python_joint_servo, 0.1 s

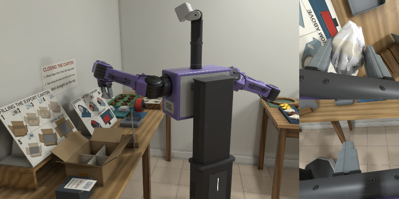R joints 138 121 51 121 95 87 -84, 403 -344 265, 37 75 -55, 90 -44 -1, 0. L joints 114 49 60 70 91 93 -81, 613 342 258, 8 -20 -98, -92 -38 0, 60. Torso joints 794. Base. Camera -1135 799 705, 88 -39 -26, -41 -91 -2
right.servo_j([2.408, 2.104, 0.889, 2.110, 1.663, 1.516, -1.460])
right.gripper.move(0.000)
left.servo_j([1.989, 0.858, 1.055, 1.221, 1.580, 1.624, -1.412])
left.gripper.move(0.060)
torso.move(0.794)
base.move(0.000, 0.000, 0.000)

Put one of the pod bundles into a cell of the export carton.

right.servo_j([2.411, 2.101, 0.886, 2.106, 1.665, 1.515, -1.460])
right.gripper.move(0.001)
left.servo_j([1.989, 0.857, 1.055, 1.221, 1.580, 1.624, -1.411])
left.gripper.move(0.058)
base.move(-0.043, -0.002, 0.123)
